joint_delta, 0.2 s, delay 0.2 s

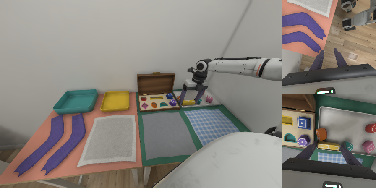R joints -27 100 10 87 101 -73 24, 379 -572 817, -1 0 -100, -43 -90 0, 102. L joints 95 65 -82 115 98 -101 -39, 400 300 934, 0 0 -100, -100 0 0, 44. Torso joints 294. Base. Head -31 39. Camera 143 -44 1274, 66 -40 -64, -51 -86 0

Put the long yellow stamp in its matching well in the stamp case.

R502497497503495503502460 B500500500
